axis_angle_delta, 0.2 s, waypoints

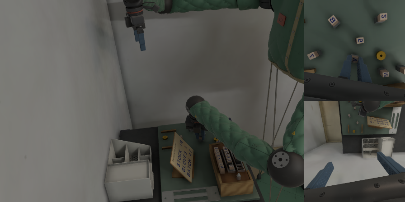R 746 -132 528, 0 0 -100, 0 100 0, 110. L 544 -33 47, -11 -18 -98, -86 51 0, 15. Camera 904 1076 961, -12 -85 -51, -97 21 -13

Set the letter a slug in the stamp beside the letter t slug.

right position: 0.0 0.0 0.0
left position: -0.1 0.3 2.1; rotation: -0.10 0.04 -0.99 4.5; gripper: 1.0
